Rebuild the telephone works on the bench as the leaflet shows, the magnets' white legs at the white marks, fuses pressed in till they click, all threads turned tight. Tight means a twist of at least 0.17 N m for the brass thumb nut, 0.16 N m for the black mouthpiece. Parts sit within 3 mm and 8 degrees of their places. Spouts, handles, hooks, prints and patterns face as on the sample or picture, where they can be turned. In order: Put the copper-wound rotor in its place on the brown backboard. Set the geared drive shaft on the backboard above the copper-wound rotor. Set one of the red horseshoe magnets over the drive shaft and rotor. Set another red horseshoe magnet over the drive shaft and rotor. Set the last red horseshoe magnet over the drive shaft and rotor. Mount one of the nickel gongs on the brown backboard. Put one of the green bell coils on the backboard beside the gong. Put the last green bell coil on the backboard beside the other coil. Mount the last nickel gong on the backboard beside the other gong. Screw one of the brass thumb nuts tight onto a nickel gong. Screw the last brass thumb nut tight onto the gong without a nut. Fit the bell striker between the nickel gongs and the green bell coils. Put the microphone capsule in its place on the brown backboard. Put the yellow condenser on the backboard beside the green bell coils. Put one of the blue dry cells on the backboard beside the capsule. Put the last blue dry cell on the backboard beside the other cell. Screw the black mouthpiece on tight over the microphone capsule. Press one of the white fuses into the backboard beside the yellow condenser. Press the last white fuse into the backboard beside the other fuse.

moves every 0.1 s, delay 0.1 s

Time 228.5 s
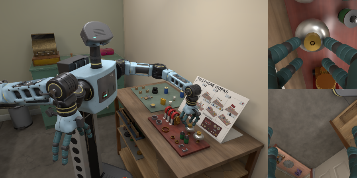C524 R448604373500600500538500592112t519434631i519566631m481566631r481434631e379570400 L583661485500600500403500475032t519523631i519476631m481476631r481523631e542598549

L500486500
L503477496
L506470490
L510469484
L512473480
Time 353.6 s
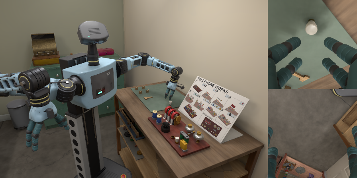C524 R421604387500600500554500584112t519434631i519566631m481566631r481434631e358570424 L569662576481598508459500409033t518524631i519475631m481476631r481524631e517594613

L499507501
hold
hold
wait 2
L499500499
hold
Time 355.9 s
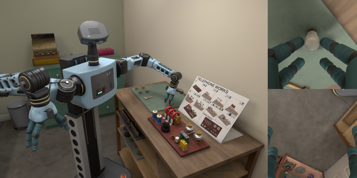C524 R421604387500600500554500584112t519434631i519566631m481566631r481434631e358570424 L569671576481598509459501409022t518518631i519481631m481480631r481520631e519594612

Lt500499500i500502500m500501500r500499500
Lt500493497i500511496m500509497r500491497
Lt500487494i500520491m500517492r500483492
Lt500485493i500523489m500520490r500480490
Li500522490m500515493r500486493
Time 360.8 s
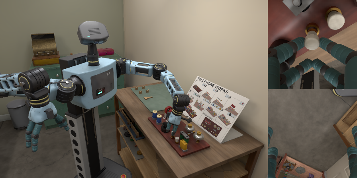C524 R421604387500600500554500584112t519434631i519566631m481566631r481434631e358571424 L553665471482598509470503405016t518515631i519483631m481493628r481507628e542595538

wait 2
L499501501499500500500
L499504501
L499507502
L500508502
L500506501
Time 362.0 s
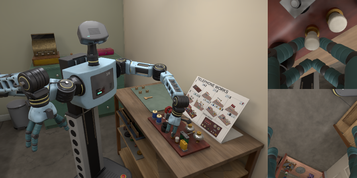C524 R421604387500600500554500584112t519434631i519566631m481566631r481434631e358571424 L553668471482598508470502405016t519515631i519483631m481493627r481506627e542596538

L500504502t500476488i500536479m500523485r500477485
L500506502t500468481i500545466m500533474r500468474
L500507502i500545465m500532474r500468474
L500508502i500546465m500532474r500468474
L500510502
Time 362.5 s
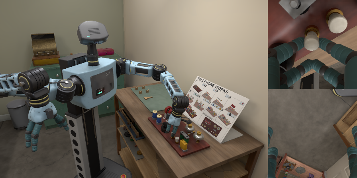C524 R421604387500600500554500584112t519434631i519566631m481566631r481434631e358571424 L553668471483598508470502405014t518514630i519484631m481495627r481505627e542597538

L500510502
hold
hold
hold
L500505502
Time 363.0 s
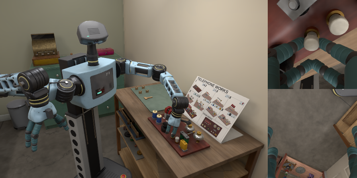C524 R421604387500600500554500584112t519434631i519566631m481566631r481434631e358570424 L553669471483598508470502405014t518514630i519484631m481495627r481505627e542597538

L500503502
L500500502
L500499502
L500498502
hold
hold
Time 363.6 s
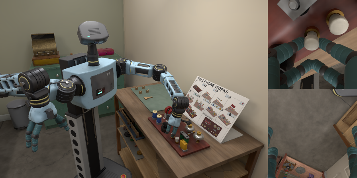C524 R421604387500600500554500584112t519434631i519566631m481566631r481434631e358571424 L553669471482598508470502405014t518514630i519484631m481495627r481505627e542597538

Lt500484493i500527486m500518489r500482489
Lt499500500i500499500m500499500r500499500
Lt500502500i500498500m500498500r500502500
Lt500504500i500496500m500496500r500504500
Lt501506500i500494500m500491501r500510501
Lt501507500m500489502r500512502
L500500501t500504500i500498500m500489503r500512503
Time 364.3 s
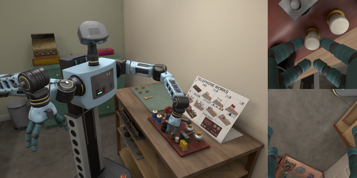C524 R421604387500600500554500584112t519434631i519566631m481566631r481434631e358571424 L553669471482598508470502405025t518520631i519479631m481489628r481511628e542597538

Lm500492502
Lm500494502r500505502
Lr500503501
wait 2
L500492501
L500483502
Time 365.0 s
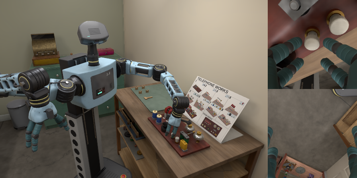C524 R421604387500600500554500584112t519434631i519566631m481566631r481434631e358571424 L553669471482598508470502405029t518523631i519477631m481478631r481522631e542597538

L501472503500498500500
L503464506500497499500
L506458510500493498500e504478512
L510455515500490497500t500506500i500493500m500493500r500508500e504475517
L514455520501487496500t500518500i500481500m500481500r500520500
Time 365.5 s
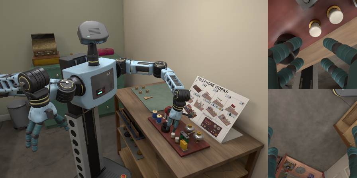C524 R421604387500600500554500584112t519434631i519566631m481566631r481434631e358570424 L554657472483598508473503404029t518523631i519477631m481478631r481522631e543591541

L517457525501484496500t500524500i500475500m500475500r500525500
L520458528501481495500
L522459531501479495500r500512500
L523460533500478494500
L524460534500477494500
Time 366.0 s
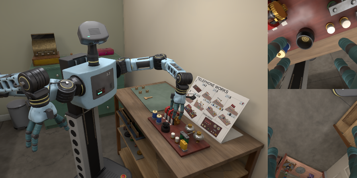C524 R421604387500600500554500584112t519434631i519566631m481566631r481434631e358571424 L562638482489599505499505400077t518547631i519454631m481454631r481546631e544581553

L524461534499477494500
L523463533499478495500
L521468530499479495500
L519474527499482496500
L514485520500486497500
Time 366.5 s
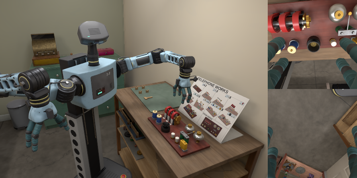C524 R421604387500600500554500584112t519434631i519566631m481566631r481434631e358571424 L572621497496600501533502406079t518547631i519452631m481453631r481547631e543575566

L510495514500491498500
L505500508500495498500
hold
hold
L499500501500500500500
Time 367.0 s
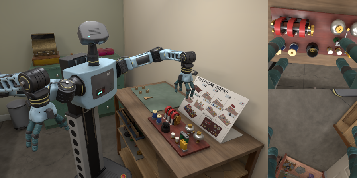C524 R421604387500600500554500584112t519434631i519566631m481566631r481434631e358571424 L576618503500600500546500411079t518547631i519452631m481453631r481548631e542575571

hold
hold
hold
hold
hold
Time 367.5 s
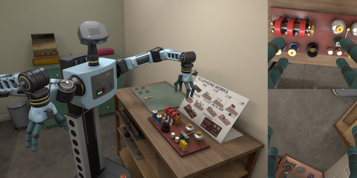C524 R421604387500600500554500584112t519434631i519566631m481566631r481434631e358571424 L576618503500600500546500411079t518547631i519452631m481453631r481548631e542575570

hold
hold
hold
hold
hold
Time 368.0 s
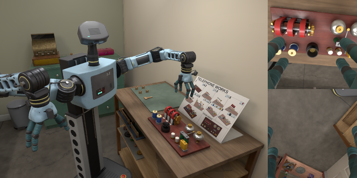C524 R421604387500600500554500584112t519434631i519566631m481566631r481434631e358571424 L576618503500600500546500411079t518547631i519452631m481453631r481548631e542575570

done
